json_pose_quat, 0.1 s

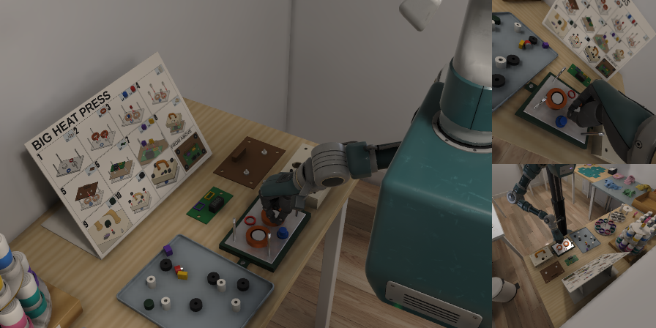R 399 -284 59, 1 0 -100, 100 -4 1, 0, tips 15 40 124, 17 51 125, 6 43 72, -10 40 64, -21 39 58. Base. Camera 27 541 1024, 35 -66 -66, -88 -47 -1
{"arm": {"position": [0.399, -0.284, 0.059], "rotation": [0.004, 0.719, 0.694, 0.005], "gripper": 0.000, "thumb": [0.015, 0.040, 0.124], "index": [0.017, 0.051, 0.125], "middle": [0.006, 0.043, 0.072], "ring": [-0.010, 0.040, 0.064], "little": [-0.021, 0.039, 0.058]}, "base": [0.000, 0.000, 0.000]}

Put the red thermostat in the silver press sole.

{"arm": {"position": [0.399, -0.284, 0.061], "thumb": [0.015, 0.043, 0.123], "index": [0.017, 0.048, 0.124], "middle": [0.006, 0.043, 0.071], "ring": [-0.010, 0.040, 0.063], "little": [-0.021, 0.039, 0.056]}}
